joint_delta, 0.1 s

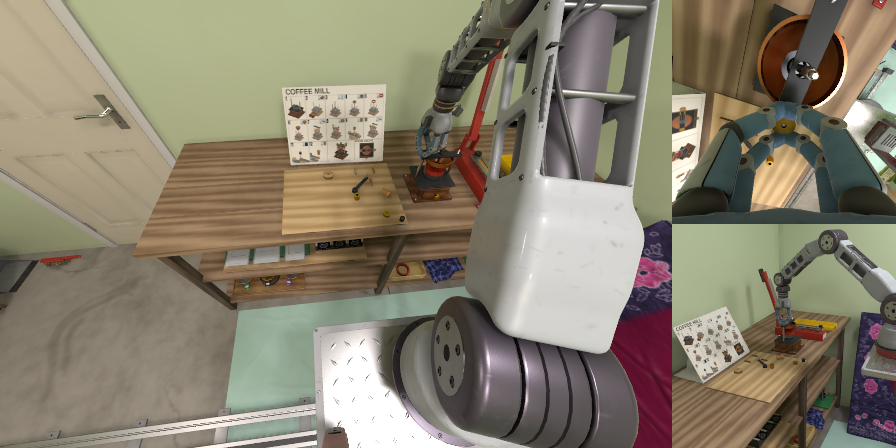R joints 17 48 81 0 51 141, 821 -196 184, -1 0 -100, -93 -37 1, 0, tips 20 -3 144, 18 3 145, -18 3 145, -18 -2 145. Torso joints 550. Base. Head -6 54. Camera 195 183 672, 58 -6 -81, -10 -99 0

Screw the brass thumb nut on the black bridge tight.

R500501497500504743500t499492501i500507500m500506499r500493499 B500500500 E500500
